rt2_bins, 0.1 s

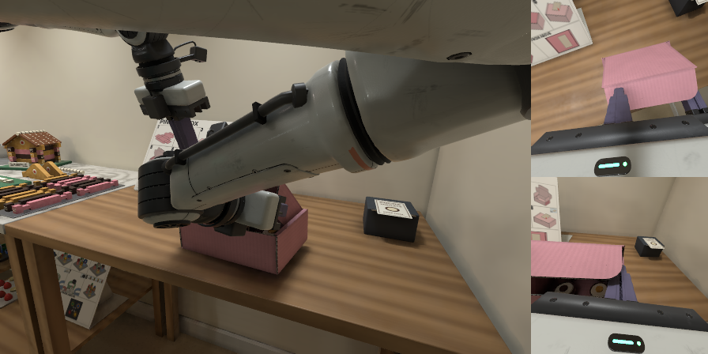R 569 -173 125, 93 -1 -36, -1 -100 0, 2. L 531 0 189, 40 -1 -92, -1 -100 0, 0. Base. Camera 158 -382 301, 84 49 -24, 52 -86 4

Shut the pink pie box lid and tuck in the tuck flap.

0 128 128 128 128 128 128 255 129 128 139 129 137 128 255 128 128 128
